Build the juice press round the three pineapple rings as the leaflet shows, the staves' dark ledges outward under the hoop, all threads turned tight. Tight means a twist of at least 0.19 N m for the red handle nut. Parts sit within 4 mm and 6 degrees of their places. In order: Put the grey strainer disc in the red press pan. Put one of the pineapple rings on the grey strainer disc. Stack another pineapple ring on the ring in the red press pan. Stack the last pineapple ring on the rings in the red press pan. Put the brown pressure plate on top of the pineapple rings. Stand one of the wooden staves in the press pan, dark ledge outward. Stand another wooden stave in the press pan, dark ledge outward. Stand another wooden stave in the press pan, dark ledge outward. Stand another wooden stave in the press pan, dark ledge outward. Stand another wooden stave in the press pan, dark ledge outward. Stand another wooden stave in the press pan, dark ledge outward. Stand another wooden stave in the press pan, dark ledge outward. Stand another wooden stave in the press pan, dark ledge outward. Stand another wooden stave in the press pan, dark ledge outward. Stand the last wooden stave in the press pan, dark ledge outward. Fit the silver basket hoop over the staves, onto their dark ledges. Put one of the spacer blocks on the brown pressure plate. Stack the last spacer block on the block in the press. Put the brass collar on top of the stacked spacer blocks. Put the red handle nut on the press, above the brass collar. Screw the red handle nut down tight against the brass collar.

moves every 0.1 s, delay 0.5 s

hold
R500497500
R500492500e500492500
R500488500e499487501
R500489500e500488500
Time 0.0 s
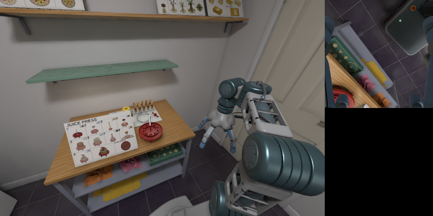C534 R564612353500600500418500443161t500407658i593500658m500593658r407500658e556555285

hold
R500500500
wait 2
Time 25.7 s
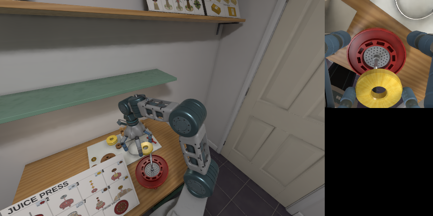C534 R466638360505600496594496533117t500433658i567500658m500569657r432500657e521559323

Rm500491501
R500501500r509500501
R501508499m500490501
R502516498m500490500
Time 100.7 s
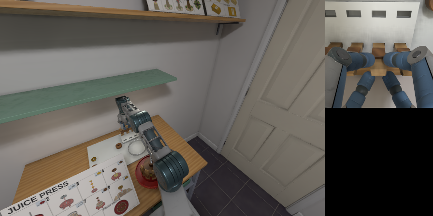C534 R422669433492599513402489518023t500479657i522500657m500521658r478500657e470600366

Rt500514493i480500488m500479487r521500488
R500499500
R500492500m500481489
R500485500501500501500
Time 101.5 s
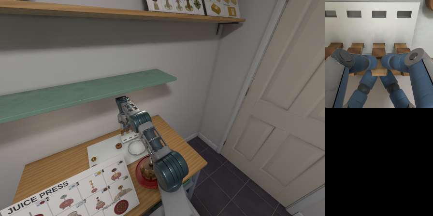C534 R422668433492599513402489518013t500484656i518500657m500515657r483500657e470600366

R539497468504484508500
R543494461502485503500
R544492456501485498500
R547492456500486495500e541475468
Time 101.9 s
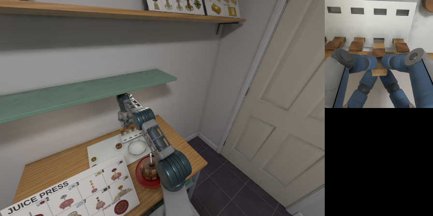C534 R424662432486598515402484512013t500484656i518500657m500515657r483500656e475595365

R549492456499486494500
R550493455499485494500
R549493455499485494500
R548493455499485494500
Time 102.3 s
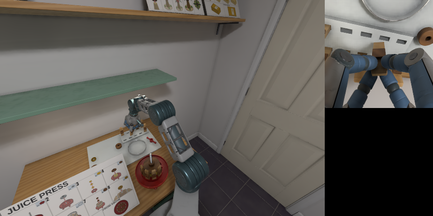C534 R442660415474595516404477486012t500484656i518500657m500515657r483500656e502575353

R548493455498485494500
R548493455498485494500
R549493455498485494500
R547493455498486494500
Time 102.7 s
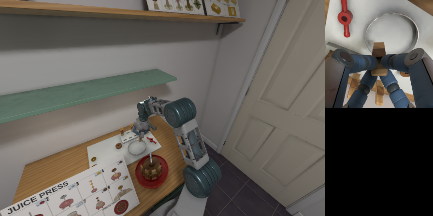C534 R464657396479597512407484466012t500484656i518500657m500515657r483500656e519565338

R539495457498487495500
R530498460497489496500
R518501463497491497500
R507503465497493498500t500511495i481499489r519499490
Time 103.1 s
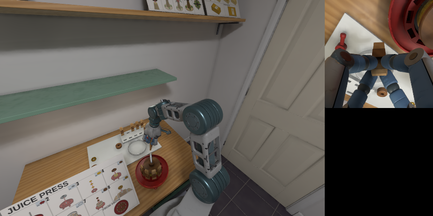C534 R485654377485599507416491446012t500484656i518500657m500515657r483500656e535558321

R499504471497495499500
R496505478498497500500
R497503488
R499501496
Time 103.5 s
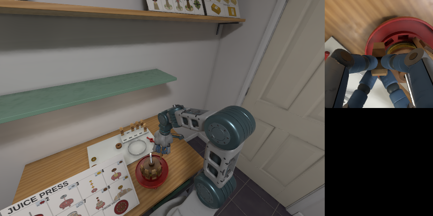C534 R498653360489599503426494434012t500484656i518500657m500515657r483500656e546555307

hold
Ri481499489r519499490
Ri481499489r519499490
R500501500500502500500i481499489r519499490
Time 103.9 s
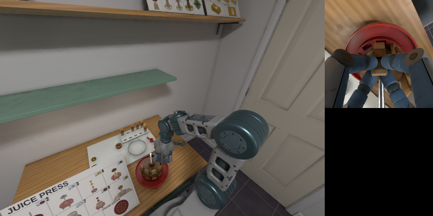C534 R498655350489599501429493430013t500484656i518500656m500515657r483500657e548555304

R500502501500504499500i481499489r519499490
R500503501500504499500i481499488r519499489
R499504500i481499488r519499489
R500504500i481499489r519498490
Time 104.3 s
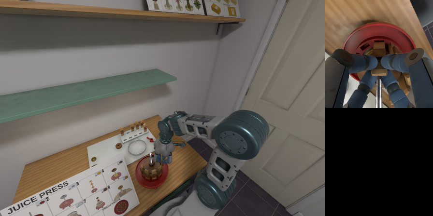C534 R498655350489599500429492430013t500484656i518500656m500515657r483500657e548555304

R500505500i481498489r519498490
R500507500i481498489r519498489
R500509500i481498489r519498489
R500509500i481498489r519498489
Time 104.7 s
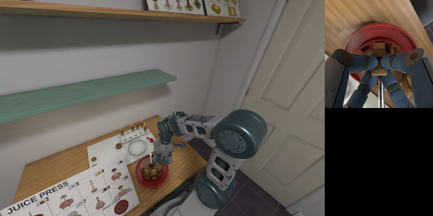C534 R498656350490599501426493433013t500484656i518500656m500515657r483500657e548555304

R500508500i481498489r519498489
R501505500i481498489r519498490
Ri481498489r519498490
R500500500i481498489r519498489
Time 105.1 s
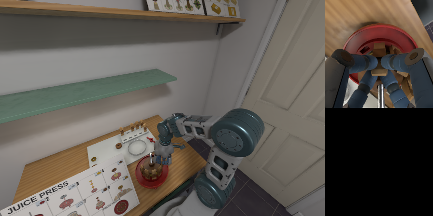C534 R498659350490600501426493433013t500484656i518500656m500515657r483500657e546555306

Ri481498489r519498489
Rt500508496i485499493m500486493r514498493
Rt500503499i495499498m500495498r505499498
Rt500499500i501500500m500501500r499500500
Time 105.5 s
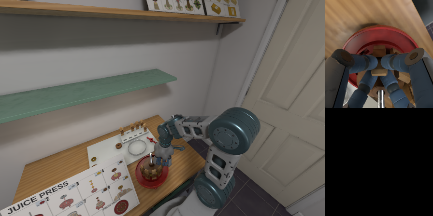C534 R498661350490600501426493433013t500484656i518500656m500515657r483500657e545555307

Rt500497500i503500500m500503500r497500500
Rt500495500i505500500m500505500r495500500
Rt500492500i508500500m500510500r492500500
Ri508500500
Rt500496501i503500501m500505500r496500500
R500498500
R499492500
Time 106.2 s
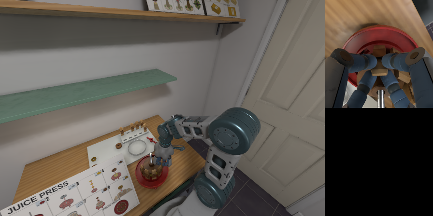C534 R498661350490599501426493433018t500481657i521500657m500518657r481500657e545555307

R498485500i499500500
R500483501
R502485505499501500500
R504488514498502501500
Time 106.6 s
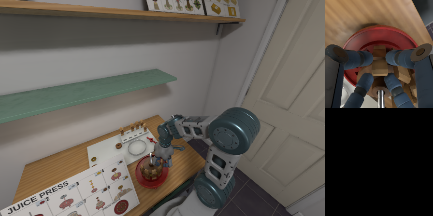C534 R498661350490600501426493433034t500474657i528500657m500526657r474500657e546555307

R505491524497504501500
R501497534497507500500
R495502542497510499500
R487506547497513497500e475510543
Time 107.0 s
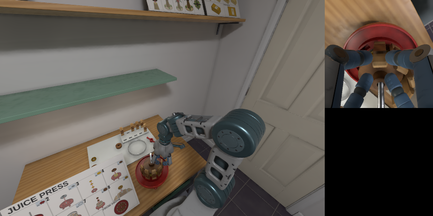C534 R498656350490599501426493433034t500474658i527500658m500526657r474500657e548555305

R482509549497516497500
R480510550497516497500
R478511551497516497500
R477511551497515497500
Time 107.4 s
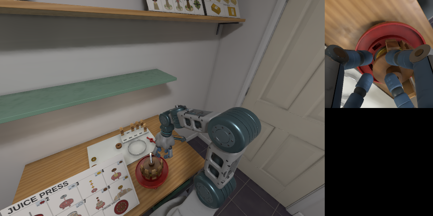C534 R498653362489599498421490440034t500474658i527500658m500526657r474500657e541556314

R478511550497515496500
R477511550497515496500
R476511550498515496500
R477510550498514496500
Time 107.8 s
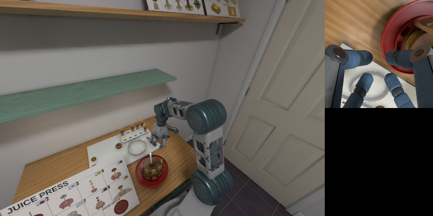C534 R491656383493600494409491460034t500474658i527500658m500526657r474500657e529563335

R477507550498514496500
R476502547500513496500
R474497543502513497500
R473493537506512498500e469530521
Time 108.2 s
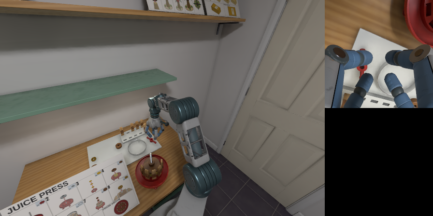C534 R481661405497599489402495482034t500474658i527500658m500526657r474500657e514574355

R471493533509512499500e475529513
R476495525509510500500e486530507
R482500517508507500500e495535505
R491502509505503500500
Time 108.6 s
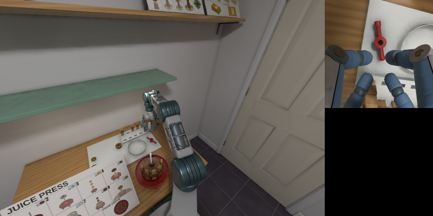C534 R471663425500599486400500502034t500474658i527500658m500526657r474500657e499589371

R497501503503501500500
hold
hold
R499507500
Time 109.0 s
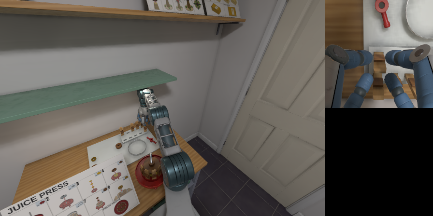C534 R461661437500600496402501518034t500474658i527500657m500526657r474500657e492601376

R499515500
R499518500
R500517500t500506500i495500500m500495500r504500500
R500510500
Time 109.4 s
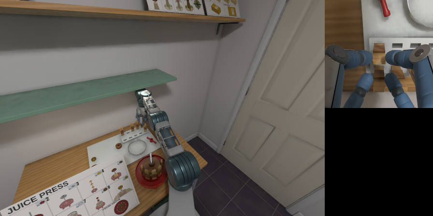C534 R459662439500600500402500520034t500474658i527500657m500526657r474500657e493607376

Rt500506500i495500500m500495500r504500500
Rt500506500i495500500m500495500r504500500
Rt500506500i495500500m500495500r504500500
R500500500t500506500i495500500m500495500r504500501
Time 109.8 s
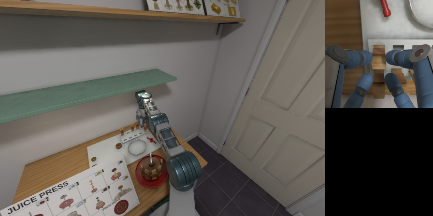C534 R459667439500600500402500520034t500474658i527500657m500526657r474500657e493612376

Rt500501499i495500500m500499500r499500500
Rt500505497i493500496m500492496r507500496
Rt500510494i485500492m500484492r516500492
Rt500514492i480500488m500478487r522500488
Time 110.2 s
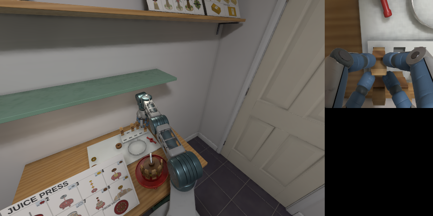C534 R459669439500600500402500519021t500481658i521500658m500521658r478500657e494614377

R500499500t500513493m500479488
R500493500r520500489
R500486499
R500483498499501500500
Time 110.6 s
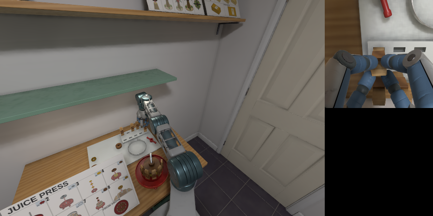C534 R459669439500600500402500519014t500485657i517500658m500518658r480500657e494614377

R500484496498504501500
R501490490497509502500
R502496482495515503500
R502502473494524505500
R501505464494531506500
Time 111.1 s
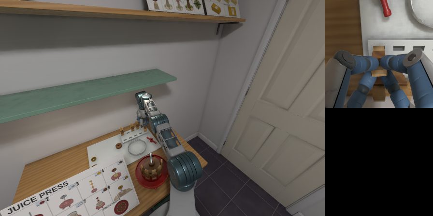C534 R459665439500600500402500520012t500486656i516500657m500517657r481500657e493608376

R502499456496536505500
R502492451497540502500
R501486445497541498500
R502485441496541495500
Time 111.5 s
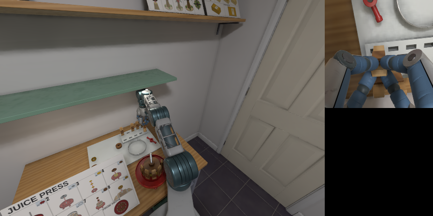C534 R460662433496600495407498537012t500486656i516500657m500517657r481500657e495591372

R503487440496541494500
R502491439496541494500
R501492439497540494500
R501491439498540494500
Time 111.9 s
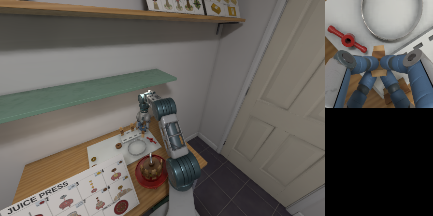C534 R460661414488599495441497581012t500486656i516500657m500517657r481500657e502571356

R502492439498540494500t500511494m499480488
R503494440499539495500m499480488
R507497446500533496500i482501490m499480488r520501489
R511501454500525497500i482501490m499480489r520501489
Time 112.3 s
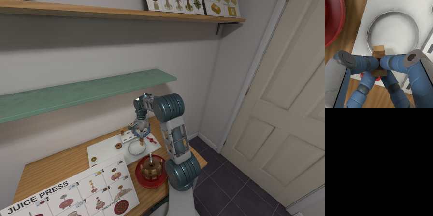C534 R461656392492600497491502600012t500486656i516500657m500517657r481500657e504561340

R511504467499516499500t500511495i482501490m499480489r520501489
R508505479499509499500i482501490m498480489r520501489
R504503490499504499500i482501490m498480489r520501489
R501501497m498480488
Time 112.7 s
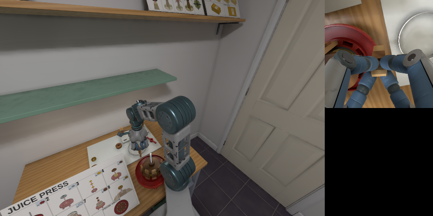C534 R463653363498600500554501584012t500486656i516500657m500517657r481500657e513555317

Rm498480488
R500500500m498480488
R500500500500501500500i482501489m498480488
R499501499500504500500i482501489m498480488
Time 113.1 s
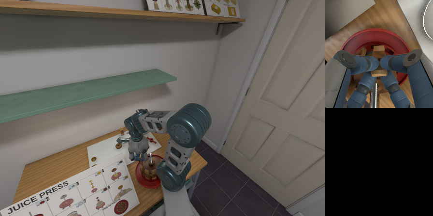C534 R467655350500600501571500570012t500486657i516500657m500517657r481500657e518556311

R499502499500507499500m498480488r520501488
R500503499500505499500i482501490m498480488r521501488
R500503500i482501490m498480488r520501488
R500503500i482501490m498480488r520501489
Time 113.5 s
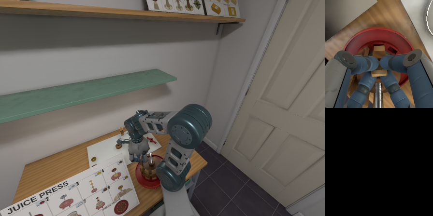C534 R468655350500600500571500570012t500486657i516500657m500517657r481500657e518556311

R500502500i482501490m498480488r520501489
R500503500i482501490m498480488r520501489e501499505
R500504500i482501490m498480488r520501489e501499507
R500506500t499511494i482501490m498480488r520501489e499499506
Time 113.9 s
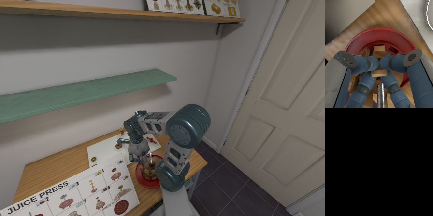C534 R468656350501600500576499565012t500486657i516500656m500517657r481500656e517556311

R500508500t499511494i482501490m498480488r520501489e498500506
R500509500t499511494i482501490m497480488r520501489e497500506
R500508500t499511495i482501490m497479489r520501489e497500506
R500505500i482501490m497479489r520501489
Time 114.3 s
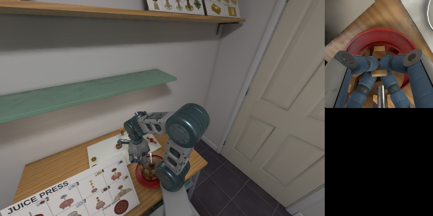C534 R468657350501600500576499565012t500486657i516500656m500517657r481500656e517556313

Ri482501490m497479488r520501488
Rt499511494i482501490m497479488r520501489
Rt499511494i482501490m497479488r520501489
Rt499508496i487501493m498484492r515501492
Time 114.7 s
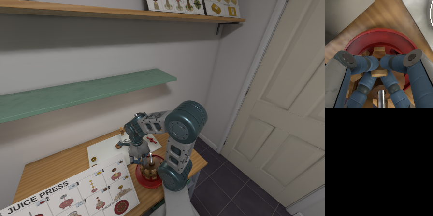C534 R467661350501600500576499565012t500486657i516500656m500517657r481500656e515555316

Rt500503499i495500498m499494498r505500498
Rt500499500i501500500m500501500r499500500
Rt500497500i503500500m500503500r497500500
Rt500495500i505500500m500505500r495500500
Rt500488500i510500500m500509499r491500500
Ri509500500r493500500
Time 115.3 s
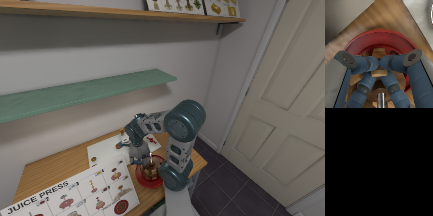C534 R467662350501600500576499565012t500486657i516500656m500517657r481500656e516555316

Rt500494500i504500500m500504500r499500500
R500499500
R501492500m500499501
R501485501i500500501e511500499
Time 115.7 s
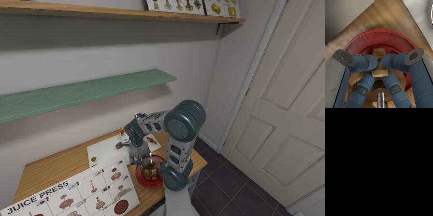C534 R467662350501600500576499565021t500482657i520500657m500522657r477500657e516555316

R501483503e510500501
R500485506499498500500r500500501
R495488512499493500500
R492491520500489499500
